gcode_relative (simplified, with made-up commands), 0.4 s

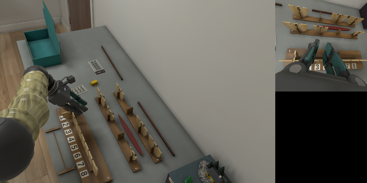R 665 -278 141, 56 -24 -79, -39 -92 0, 22. Camera 374 -966 948, 47 55 -69, 80 -59 8

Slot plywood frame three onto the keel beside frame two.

G91 G1 X38.2 Y-55.9 Z-0.6 A-0.7 B-0.5 C-15.9 S22.0
